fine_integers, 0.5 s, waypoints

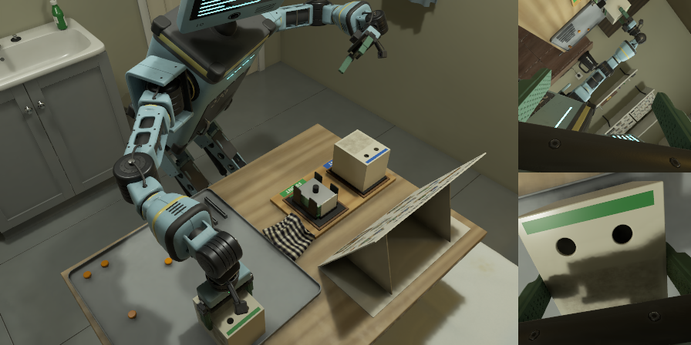R 521 -641 97, 0 0 -100, -32 -95 0, 106. L 451 243 255, -4 -98 -20, 55 -19 81, 110. Base. Camera 875 -1040 1029, -38 61 -69, 86 50 -4
52141,-64087,9655,-30962,5115,-40,10583,45107,24338,25523,17287,4914,-4539,11000,0,0,0

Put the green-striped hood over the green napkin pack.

52301,-58828,14564,-30950,5194,-48,9400,45112,24343,25522,17286,4914,-4540,11000,-6,-11,3
